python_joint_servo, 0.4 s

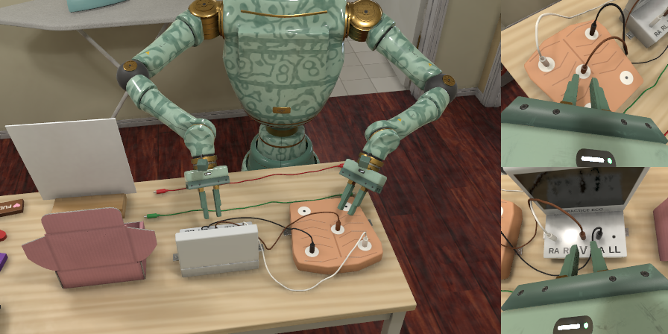R joints 85 41 -95 95 62 -58 64, 632 -170 90, 61 18 -77, 36 -93 7, 22. L joints 62 50 -66 101 73 -56 25, 589 188 85, 54 -40 -74, -63 -78 -3, 22. Torso joints 299. Base. Camera 1572 27 1080, -75 -7 -66, -8 100 -2
right.servo_j([1.492, 0.708, -1.650, 1.654, 1.082, -1.017, 1.113])
right.gripper.move(0.022)
left.servo_j([1.080, 0.867, -1.146, 1.765, 1.267, -0.976, 0.441])
left.gripper.move(0.022)
torso.move(0.299)
base.move(0.000, 0.000, 0.000)

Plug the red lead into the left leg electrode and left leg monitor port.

right.servo_j([1.701, 0.734, -1.769, 1.725, 1.488, -1.289, 0.773])
right.gripper.move(0.044)
left.servo_j([1.296, 0.888, -1.254, 1.885, 1.577, -1.472, 0.562])
left.gripper.move(0.044)
